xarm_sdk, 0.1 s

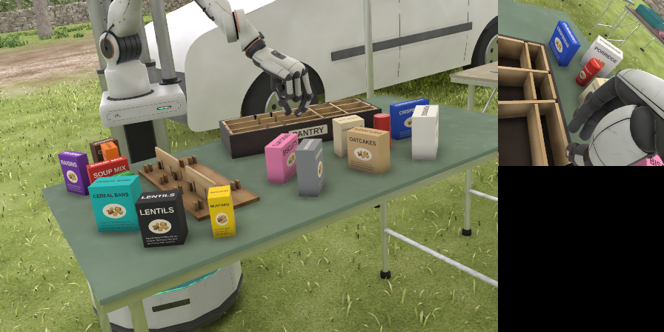R 544 466 116, -3 5 -100, 64 77 2, 14, tips 21 49 177, 34 84 178, 9 84 178, -14 57 94, -30 56 85. Base. Camera 1948 50 491, -92 17 -34, 23 97 -12
arm.set_servo_cartesian([543.6, 465.6, 116.1, 178.8, -3.2, 140.5])
arm.set_gripper_position(84)
arm.move_thumb(21.5, 49.0, 176.8)
arm.move_index(33.8, 83.7, 177.8)
arm.move_middle(9.0, 83.9, 177.6)
arm.move_ring(-14.0, 57.2, 93.7)
arm.move_little(-30.0, 55.6, 84.5)
base.move(0.0, 0.0, 0.0)

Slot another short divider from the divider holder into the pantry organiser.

arm.set_servo_cartesian([556.5, 449.8, 115.5, 179.3, -2.3, 134.9])
arm.move_thumb(21.6, 49.0, 176.8)
arm.move_index(33.8, 83.6, 177.8)
arm.move_middle(9.1, 84.2, 177.6)
arm.move_ring(-14.1, 57.3, 93.5)
arm.move_little(-29.9, 55.3, 84.7)
